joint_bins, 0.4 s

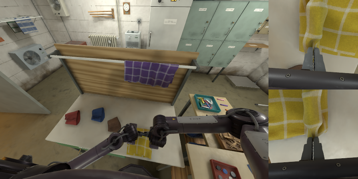R joints 71 29 -109 116 -69 -46 84, 358 -76 888, 33 0 -94, 94 1 33, 2. L joints -2 25 -48 119 -4 -86 -33, 360 54 887, 32 0 -95, -95 -1 -32, 2. Torso joints 836. Base. Head 9 45. Camera 135 12 1550, 70 11 -70, 15 -99 0

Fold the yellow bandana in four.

116 124 115 127 142 100 128 7 158 159 73 127 145 145 166 7 128 128 128 128 128 128
